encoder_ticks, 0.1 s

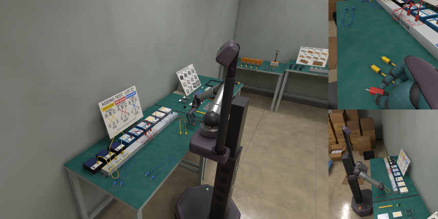R joints 86 69 47 84 -13 82 -81, 303 -262 62, -48 35 -81, 60 80 -1, 0, tips 16 37 124, 16 60 126, 6 44 65, -9 41 58, -21 40 53. Torso joints 687. Base. Camera -325 1212 1040, 47 -75 -47, -85 -53 0
3031,2829,2585,3003,1898,2976,1130,0,16,37,124,16,60,126,6,44,65,-9,41,58,-21,40,53,687,0,0,2048

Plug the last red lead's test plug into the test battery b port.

3075,2695,2652,3134,1945,2843,1180,0,16,44,122,17,52,124,6,44,65,-10,42,57,-21,41,52,687,0,0,2048
